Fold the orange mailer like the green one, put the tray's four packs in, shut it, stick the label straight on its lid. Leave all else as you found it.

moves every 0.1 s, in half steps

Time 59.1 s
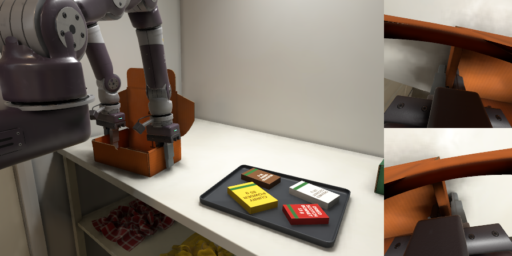C516 R478588456506600497585493447016e467466434 L428585488496600502585505447014e410464464

L496520502
L496522500
L496522500502500504505
L496522500
L496518500
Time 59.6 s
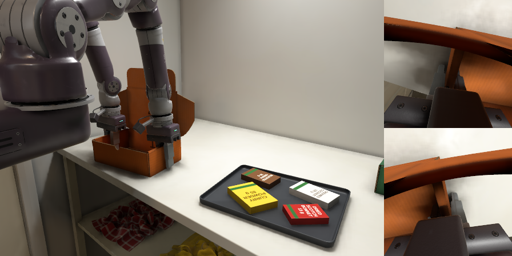C516 R478588456506600497585493447016e467466434 L429587489496600503585505447016e411466464

L495516498
hold
L495514498
hold
hold
R502502495497500497490 L495508498500502504490
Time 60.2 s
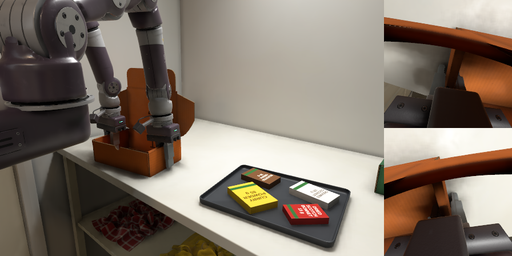C516 R478588456506600497585493447016e467466434 L429587489496600503585505447015e411467465

R501500497 L495506498
R499496498497500499500 L497502497499500503500
R497486499497500499510 L497492497499500503510
R498452501498500501508 L497458497499500503509
R498416501501500502506 L495420498500500500518
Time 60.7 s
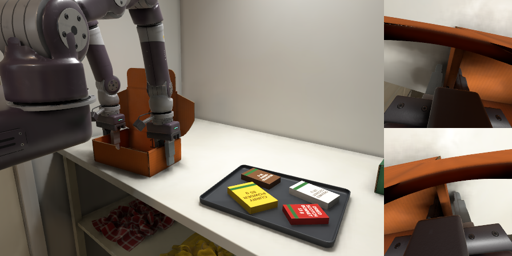C516 R478584456504600497585495447023e467462432 L429584489498600502585503447023e409463464

R501392493503500503500 L490394498498500496500
R507384481502502504512 L479386498497500497515
R527400457499506503500 L464402503
R547420435499512503514 L452424506498496501509
R564444418500522500500 L450450505498494501500
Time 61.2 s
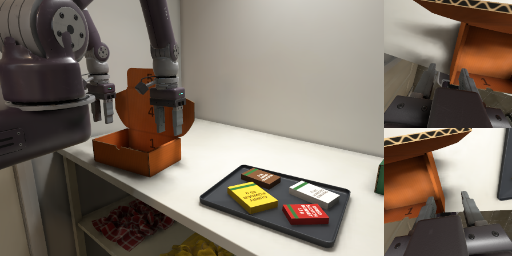C516 R483558448501600499582498443054e469440417 L421559489500600500585500448049e398443458

R572462408500528500508 L454470506500492500496
R574470402499530498500 L454480506500492500500
R576470402499530498508 L455482503500492500496
R576470402497530499500 L456482505501490502500
R576470402497532499508 L456482505499490503497
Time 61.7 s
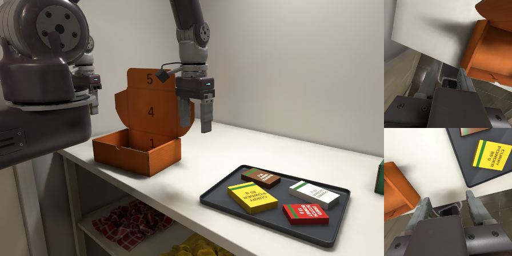C516 R503549424501600499565499424070e479431399 L409552491500600500589500455041e389437457

R576470402499532498500 L456482505498492501500
R574472402499530498509 L456484505500492500496
R566474413499526498500 L460484505501492502500
R556476426499524498505 L466486502501494502497
R539484447497518499500 L477490502500496500500
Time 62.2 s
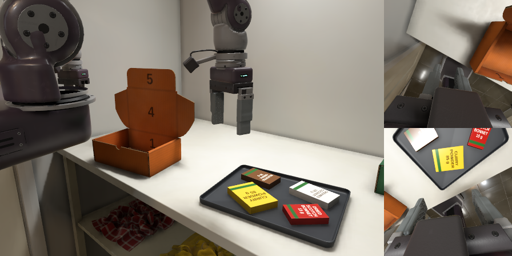C516 R521542401501600500543499410092e485428383 L399548493500600500592500461031e383433456

R524490467497510499500 L486496502
R510494484 L492498502500498500500
R502498495
hold
R499498498
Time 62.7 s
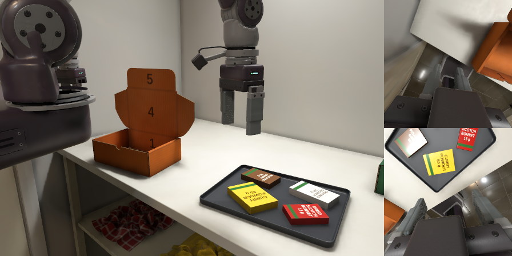C516 R524541397501600499539498408092e486428381 L397548493500600500593500463031e381433456

hold
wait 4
R497498497
hold
hold
hold
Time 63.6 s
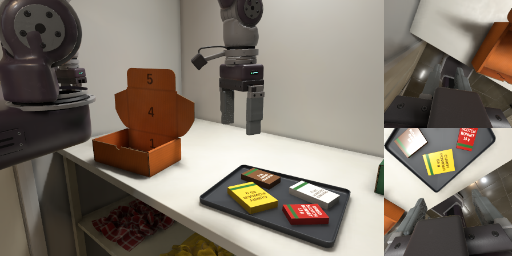C516 R524541396501600499539498408092e486427380 L397548493500600500593500463031e381433456

R501502502499508498500
R502508504498516496500
R503516507500526496500
R506524513499538494500
R509530516498550490500
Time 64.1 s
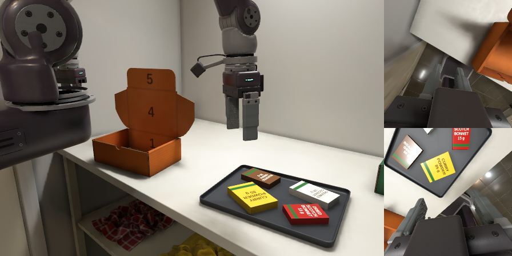C516 R526546399505600496515496401092e488430383 L397548493500600500593500463031e381433456

R510536517497560488500
R511538519497564488500
R511540519497566488500
R511538519498566486500
R511538519498566486500
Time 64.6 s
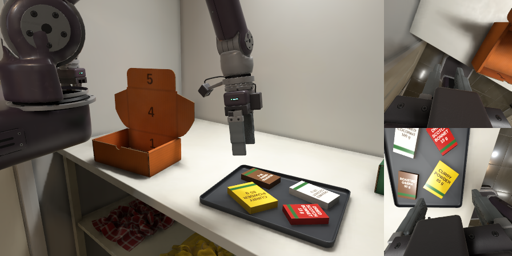C516 R529557404511599488457494410092e493438392 L397548493500600500593500463031e381433456

R511538519499566487500
R510538517497566488500
R510538517497566488500
R509540516499562487500e520542535 Le500500500
R507548510499550489500
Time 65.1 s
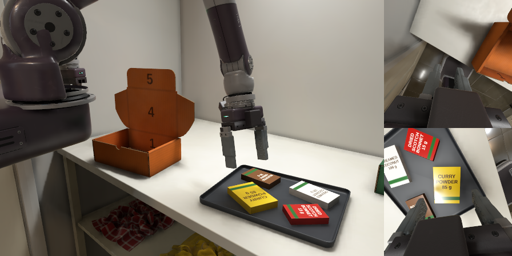C516 R532568409511597478414498450092e498450401 L397548493500600500593500463031e381433456

R505552502498536492500
R505544496500520496500
R502528495
R500512496
L497498499
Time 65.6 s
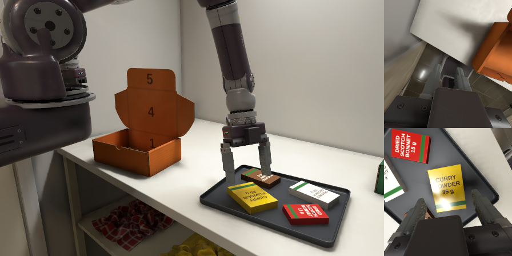C516 R533577408510597476408500461092e502459404 L397548493500600500593500463031e381433456

hold
hold
R500508496
R503520492499500498500
R503534488
R505542487
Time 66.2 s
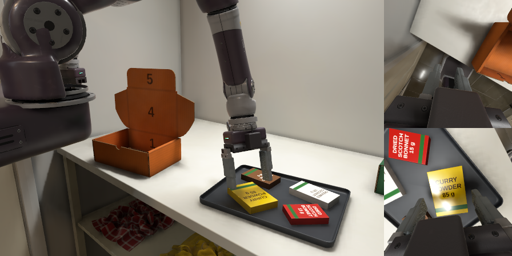C516 R534581407511596476408500461092e504462404 L397548493500600500593500463031e381433456

R504536489
R501526493
R499512494
R499502498500500500497
hold
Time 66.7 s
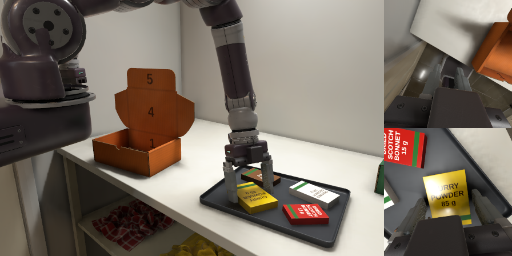C516 R534587405510597476408500461089e506468404 L397548493500600500593500463031e381433456

R497498499500500500497
hold
R499498498500500500497
hold
R499498498500500500497
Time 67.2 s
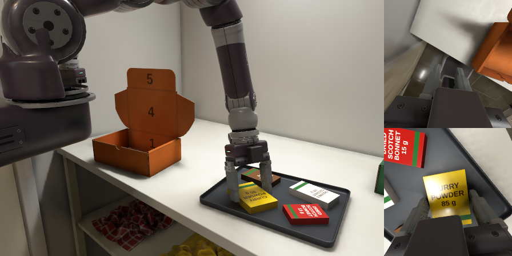C516 R534587405510596476408500461083e506468404 L397548493500600500593500463031e381433456

hold
R497498499500500500497
hold
R497498499500500500497
hold
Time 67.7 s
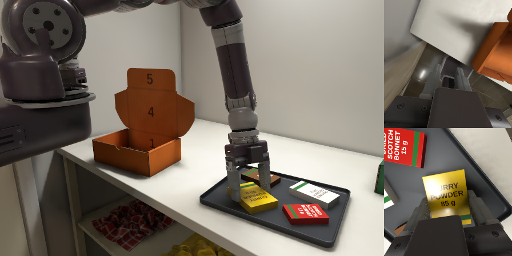C516 R534587405510596476408500461075e506468404 L397548493500600500593500463031e381433456

R500498500500500500497
hold
R497498499500500500497
hold
hold
hold
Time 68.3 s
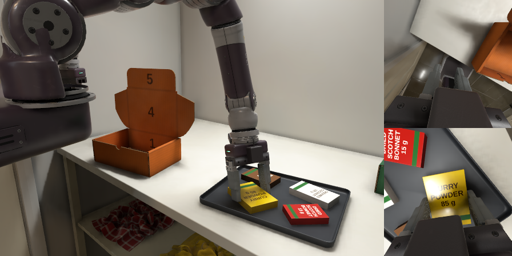C516 R534587405510596476408500461074e506468404 L397548493500600500593500463031e381433456

R499484498
R497468499
R494444505503494501500
R488426512504482505500
R478428528509464511500
